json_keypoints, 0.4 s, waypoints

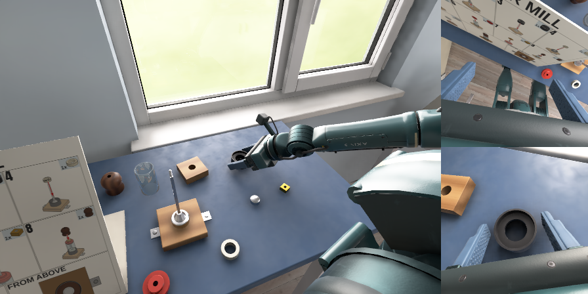R 466 -373 21, 71 29 -65, 37 -93 0, 76. L 392 141 307, 0 0 -100, 0 -100 0, 110. Base. Head -35 40. Camera 99 -48 470, 63 -44 -64, -57 -82 0
{"right": {"points": [381.5, -407.4, 99.1, 448.3, -328.4, 21.6, 484.2, -417.8, 21.2]}, "left": {"points": [391.9, 141.2, 427.4, 392.1, 76.2, 307.5, 391.9, 206.2, 307.4]}, "base": [0.0, 0.0, 0.000], "head": [-0.605, 0.695]}

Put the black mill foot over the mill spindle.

{"right": {"points": [380.8, -407.9, 98.5, 453.3, -343.4, 20.8, 477.6, -404.0, 20.5]}}
